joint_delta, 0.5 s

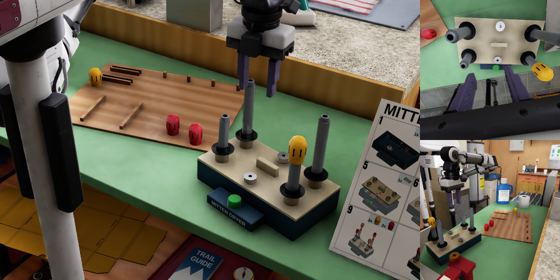R joints -17 110 74 115 65 95 -98, 527 -293 249, 0 -1 -100, -7 -100 1, 46. Torso joints 612. Base. Camera -363 -627 768, 75 36 -56, 45 -90 2

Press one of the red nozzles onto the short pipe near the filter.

R324442467533527547640500 B500500500
